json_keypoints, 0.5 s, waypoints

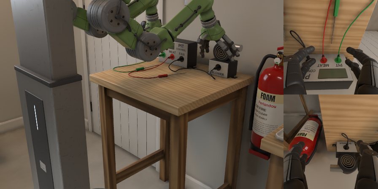R 538 -249 141, 47 -5 -88, 0 100 -6, 126, tips 18 -74 147, 18 74 147, -18 74 147, -18 -74 147. L 569 149 106, 24 3 -97, 1 100 3, 79, tips 18 47 146, 18 -49 146, -18 -49 146, -18 48 146. Base. Camera -568 -978 454, 63 69 -36, 74 -68 -1
{"right": {"points": [481.7, -242.8, 246.4, 537.5, -321.9, 144.6, 538.1, -176.0, 136.4], "thumb": [18.3, -74.0, 146.8], "index": [18.4, 74.4, 146.7], "middle": [-18.4, 74.0, 146.6], "ring": [-18.4, -74.1, 146.8]}, "left": {"points": [540.6, 145.4, 222.3, 569.9, 198.0, 107.3, 568.8, 99.0, 104.3], "thumb": [18.0, 46.6, 145.5], "index": [18.4, -48.5, 146.0], "middle": [-18.4, -48.7, 145.9], "ring": [-18.4, 48.2, 145.7]}, "base": [0.0, 0.0, 0.000]}

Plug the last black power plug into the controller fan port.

{"right": {"points": [481.8, -243.4, 246.4, 537.6, -322.6, 144.7, 538.4, -176.8, 136.5], "thumb": [18.4, -73.9, 146.9], "index": [18.4, 74.3, 146.8], "middle": [-18.4, 73.9, 146.7], "ring": [-18.4, -73.5, 147.0]}, "left": {"points": [486.3, 229.0, 244.9, 540.3, 307.9, 142.0, 539.9, 162.1, 133.6], "thumb": [18.0, 73.7, 147.0], "index": [18.4, -74.3, 147.1], "middle": [-18.4, -74.4, 147.0], "ring": [-18.4, 74.5, 147.0]}, "base": [0.4, 0.0, 0.000]}
